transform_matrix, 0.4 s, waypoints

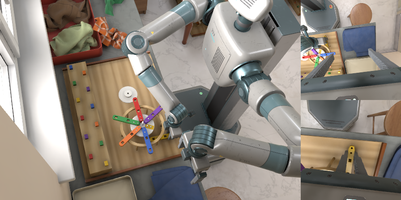R 364 209 27, 0 0 -100, 5 100 0, 21. L 417 442 366, 0 0 -100, 0 100 0, 128. Base. Camera 717 677 1465, -20 -42 -89, -95 29 7
right matrix: -0.999 0.054 -0.002 0.364 0.054 0.999 0.005 0.209 0.002 0.005 -1.000 0.027; gripper: 0.021
left matrix: -1.000 -0.001 -0.002 0.417 -0.001 1.000 -0.002 0.442 0.002 -0.002 -1.000 0.366; gripper: 0.128
base: 0.000 0.000 0.000

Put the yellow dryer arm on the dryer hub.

right matrix: -0.999 -0.044 0.003 0.344 -0.044 0.999 0.007 0.207 -0.004 0.007 -1.000 0.052; gripper: 0.000
left matrix: -1.000 -0.001 -0.001 0.417 -0.001 1.000 -0.001 0.442 0.001 -0.001 -1.000 0.367
